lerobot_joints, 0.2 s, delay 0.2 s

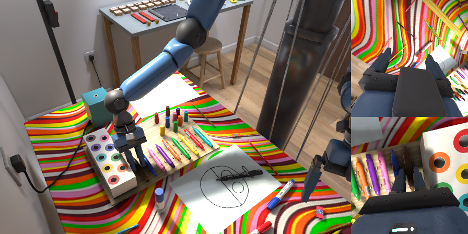R joints 12 27 45 27 -71 87, 585 -225 23, 12 41 -90, 96 -29 0, 23. L joints 7 6 119 -3 -105 7, 507 281 249, 34 9 -94, 26 -97 0, 94. Torso joints 751. Base. Camera 905 205 711, -57 -47 -67, -64 77 0
{"right_j1.pos": 11.9, "right_j2.pos": 27.1, "right_j3.pos": 44.7, "right_j4.pos": 26.7, "right_j5.pos": -71.5, "right_j6.pos": 86.6, "right_grip.pos": 25, "left_j1.pos": 7.4, "left_j2.pos": 5.7, "left_j3.pos": 119.0, "left_j4.pos": -2.7, "left_j5.pos": -104.5, "left_j6.pos": 6.6, "left_grip.pos": 100, "t1.pos": 751.5, "forward.pos": 0.0, "left.pos": 0.0, "turn_left.pos": 0.0}

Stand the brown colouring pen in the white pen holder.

{"right_j1.pos": 11.9, "right_j2.pos": 27.0, "right_j3.pos": 44.7, "right_j4.pos": 26.7, "right_j5.pos": -71.5, "right_j6.pos": 86.6, "right_grip.pos": 1, "left_j1.pos": 7.4, "left_j2.pos": 5.7, "left_j3.pos": 119.0, "left_j4.pos": -2.7, "left_j5.pos": -104.5, "left_j6.pos": 6.6, "left_grip.pos": 100, "t1.pos": 751.5, "forward.pos": -0.1, "left.pos": 0.1, "turn_left.pos": 0.0}
